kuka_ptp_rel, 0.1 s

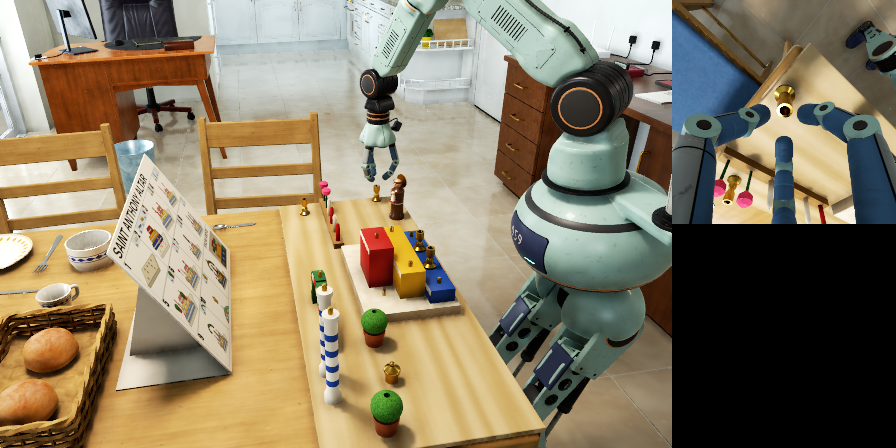R joints 52 42 101 12 33 -161, 294 -406 87, 1 0 -100, -16 99 0, 29, tips 0 -23 147, 20 11 147, -19 11 146. Torso joints 284. Base. Camera 636 922 663, -15 -87 -47, -98 18 -2

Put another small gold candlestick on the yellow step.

PTP_REL {A1 -0.11, A2 1.44, A3 -0.19, A4 0.39, A5 -1.22, A6 -0.36}
GRIP(29.6)
